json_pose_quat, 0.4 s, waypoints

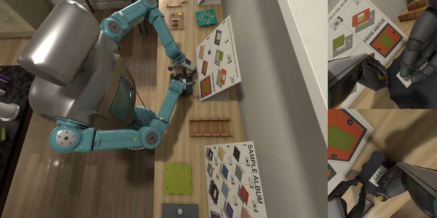R 398 240 881, -5 92 -39, 2 -39 -92, 5, tips 15 37 124, 21 57 125, 4 57 126. L 437 306 863, 0 0 -100, -100 -2 0, 14, tips 15 -33 124, 24 -61 126, 7 -61 126. Base. Camera 439 -230 1718, -12 30 -95, 98 20 -6
{"right": {"position": [0.398, 0.240, 0.881], "rotation": [0.551, -0.834, -0.020, 0.014], "gripper": 0.005, "thumb": [0.015, 0.037, 0.124], "index": [0.021, 0.057, 0.125], "middle": [0.004, 0.057, 0.126]}, "left": {"position": [0.437, 0.306, 0.863], "rotation": [0.001, -0.715, 0.699, 0.000], "gripper": 0.014, "thumb": [0.015, -0.033, 0.124], "index": [0.024, -0.061, 0.126], "middle": [0.007, -0.061, 0.126]}, "base": [0.000, 0.000, 0.000]}

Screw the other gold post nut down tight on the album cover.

{"right": {"position": [0.399, 0.238, 0.868], "rotation": [0.560, -0.828, -0.021, 0.013], "gripper": 0.013, "thumb": [0.015, 0.036, 0.125], "middle": [0.004, 0.073, 0.128]}, "left": {"position": [0.438, 0.307, 0.862], "gripper": 0.000, "thumb": [0.016, -0.045, 0.120], "index": [0.023, -0.054, 0.124], "middle": [0.006, -0.052, 0.123]}}
